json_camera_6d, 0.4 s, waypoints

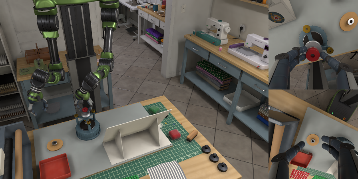R -595 137 1403, 0 83 56, 60 -45 66, 45, tips 0 -32 145, 12 30 146, -12 30 146. L -326 131 1469, 1 84 55, -100 1 -1, 35, tips 0 27 145, 12 -25 146, -12 -26 146. Base. Camera 1971, 0 -83 -55
{"right": {"position": [-0.595, 0.137, 1.403], "rotation": [-0.798, -0.336, 0.501, 0.603, -0.446, 0.662], "gripper": 0.045, "thumb": [0.000, -0.032, 0.145], "index": [0.012, 0.030, 0.146], "middle": [-0.012, 0.030, 0.146]}, "left": {"position": [-0.326, 0.131, 1.469], "rotation": [0.014, 0.545, -0.838, -1.000, 0.014, -0.008], "gripper": 0.035, "thumb": [0.000, 0.027, 0.145], "index": [0.012, -0.025, 0.146], "middle": [-0.012, -0.026, 0.146]}, "base": [0.000, 0.000, 0.000]}

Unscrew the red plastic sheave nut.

{"right": {"position": [-0.595, 0.137, 1.404], "rotation": [-0.798, -0.336, 0.501, 0.603, -0.446, 0.661], "gripper": 0.045, "thumb": [0.000, -0.032, 0.145], "index": [0.012, 0.030, 0.146], "middle": [-0.012, 0.030, 0.146]}, "left": {"position": [-0.326, 0.130, 1.469], "rotation": [-0.335, 0.517, -0.788, -0.942, -0.183, 0.281], "gripper": 0.016, "thumb": [0.000, 0.023, 0.145], "index": [0.012, -0.021, 0.146], "middle": [-0.012, -0.021, 0.146]}, "base": [0.000, 0.000, 0.000]}
